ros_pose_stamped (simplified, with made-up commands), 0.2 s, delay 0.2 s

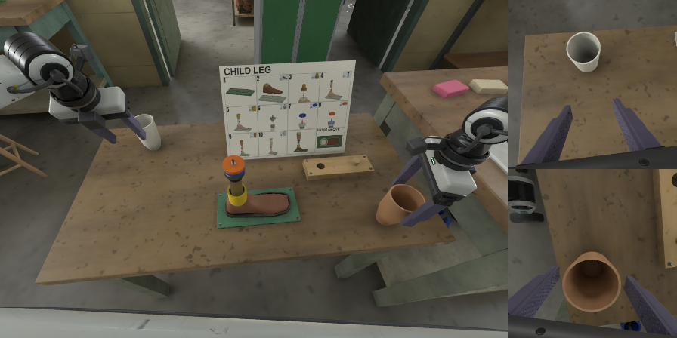R 420 -367 103, -1 0 -100, 98 -18 0, 106. L 547 362 179, 34 8 -94, 23 -97 0, 67. Base. Head 2 53. Camera 145 3 577, 61 2 -79, 4 -100 0
right_pose: {position: {x: 0.4200, y: -0.3666, z: 0.1028}, orientation: {x: -0.767, y: -0.641, z: 0.002, w: 0.001}}
right_gripper: {position: 0.1065}
left_pose: {position: {x: 0.5473, y: 0.3623, z: 0.1788}, orientation: {x: -0.977, y: -0.115, z: -0.177, w: 0.020}}
left_gripper: {position: 0.0665}
base: {forward: 0.0000, left: 0.0000, turn_left: 0.000}
head: {pan: 0.040, tilt: 0.918}

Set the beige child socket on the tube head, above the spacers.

right_pose: {position: {x: 0.4193, y: -0.3672, z: 0.1002}, orientation: {x: -0.767, y: -0.641, z: 0.003, w: 0.001}}
right_gripper: {position: 0.0775}
left_pose: {position: {x: 0.5471, y: 0.3624, z: 0.1786}, orientation: {x: -0.977, y: -0.115, z: -0.177, w: 0.020}}
head: {pan: 0.040, tilt: 0.917}
